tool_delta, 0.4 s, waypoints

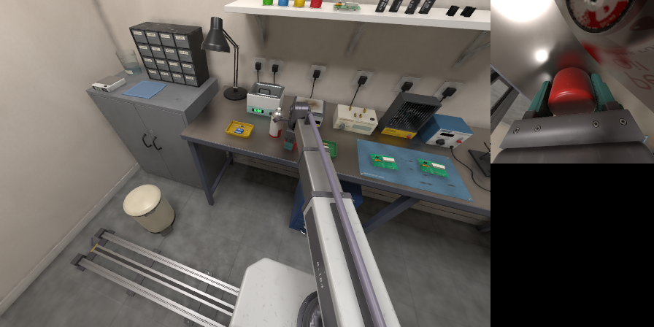R 225 590 634, 0 100 0, 48 0 88, 61. Base. Camera 612, 0 76 65, 100 0 0

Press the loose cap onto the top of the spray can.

R500500459500500500497
